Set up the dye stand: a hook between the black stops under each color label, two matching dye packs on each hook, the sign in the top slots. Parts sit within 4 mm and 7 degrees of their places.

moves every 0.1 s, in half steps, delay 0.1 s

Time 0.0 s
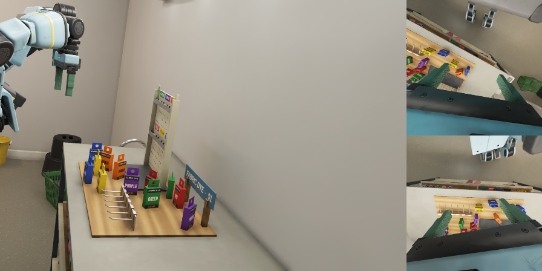C511 R387552585501600500441500581110e358520517 L355539659500600501441500581110e303522703

hold
B502501495
B508504483
B516507467
B523509452
B528511442
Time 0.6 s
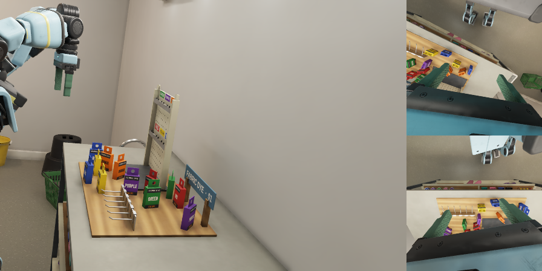C511 R388552581501600500448500586110e353520516 L363539658500600501448500586110e315522706

B531512435
B532513431
B532513432
B529512439
B524509450
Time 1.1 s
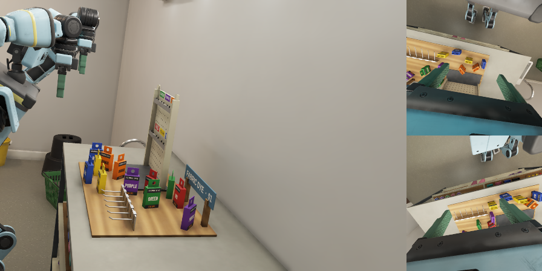C511 R389552571500600500471500596110e340520516 L384539651500600501471500596110e349522709

B517507464
B509504480
hold
hold
hold
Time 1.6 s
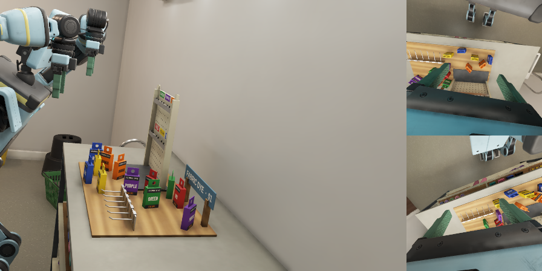C511 R389552568501600500478500598110e336520517 L389539648500600501478500598110e359522709

hold
hold
hold
hold
hold
hold
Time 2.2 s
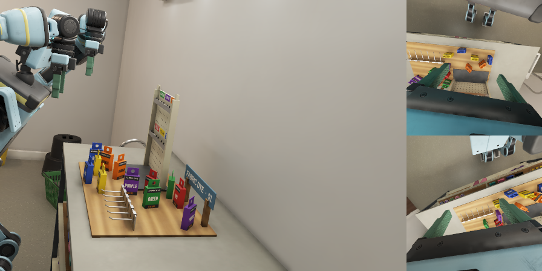C511 R389552568500600500478500598110e336520517 L389539648501600501478500598110e359522709

L504502500498502500500
L510504503496504498500
L516506504494504497500
L520508504490506497500
L524510506488508495500e504510522
L529514509486510495500e504512526
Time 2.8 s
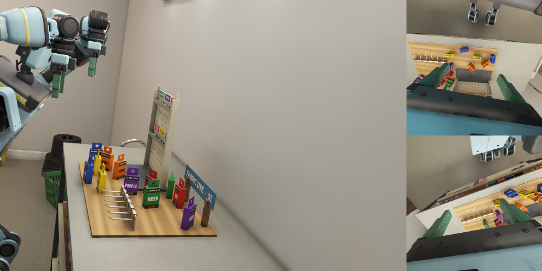C511 R389553568500600500478500598110e336520517 L393541649503600494482506598110e360524713

L535516509485510493500e507516531
L541518510483512490500e509520533
L545518512483514488500e507524537
L549522515481514486500e508528541
L552522519479516484500e508532545
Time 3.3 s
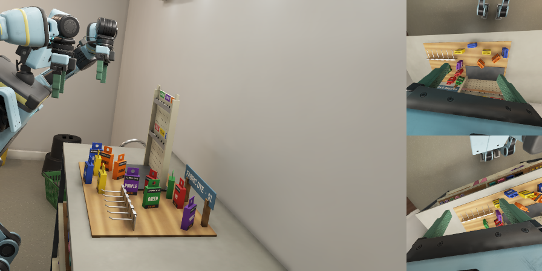C511 R389553568500600500478500598110e336520517 L404545652509597479495522597110e363530722

L556524521480516480500e503534549
L560526526480516476500e503538551
L563526530480516474500e501542552
L565528534483516470500e499544552
L569528539485514466500e495548554
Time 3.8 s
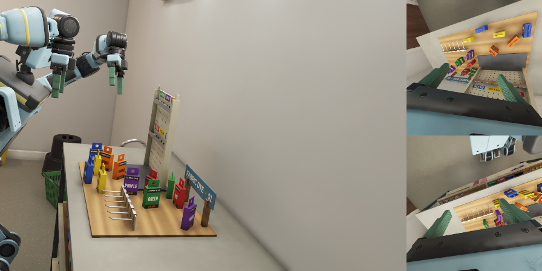C511 R389553568500600500478500598110e336520517 L421552658524588458516539591110e363541736

L568524543486512460500e491548553
L568522547488512457500e485548555
L565516552492508453500e481546552
L565506558497504447500e477544550
L562496564501502444500e473542548
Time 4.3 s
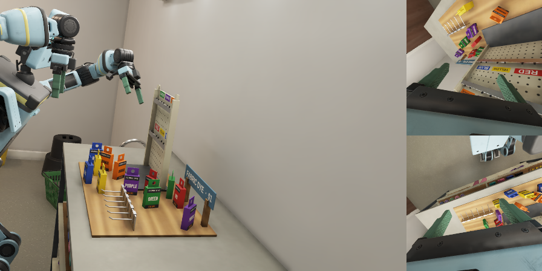C511 R389552568501600500478500598110e336520517 L439558671550568446541536584110e359554750

L558480566506500438500e470540545
L548462565508498432500e468534541
L536444564513498429500e462524539
L524428563515496427500
L507416553517498425500
